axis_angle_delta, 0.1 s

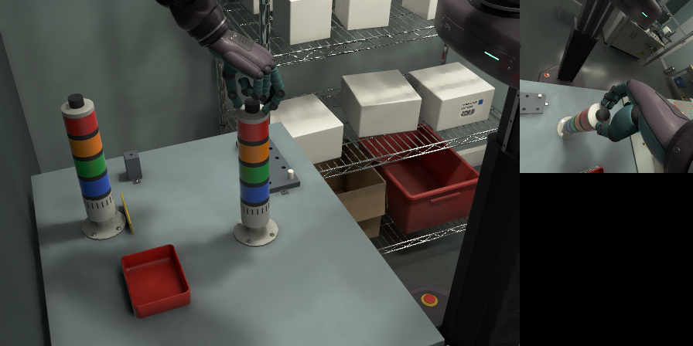R 496 -79 299, 0 -1 -100, -86 51 -1, 35, tips 15 22 124, 23 71 125, 6 72 125, -10 40 66, -22 39 60. Base. Camera 803 772 833, -28 -75 -60, -93 36 -2

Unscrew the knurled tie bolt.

position: -0.1 -0.1 0.1; rotation: 0.01 0.00 -1.00 35.0; gripper: 3.5; thumb: 0.0 0.0 0.0; index: 0.0 0.0 0.0; middle: 0.1 0.0 -0.1; ring: 0.0 0.0 0.0; little: 0.0 0.0 0.0
base: 0.0 0.0 0.0
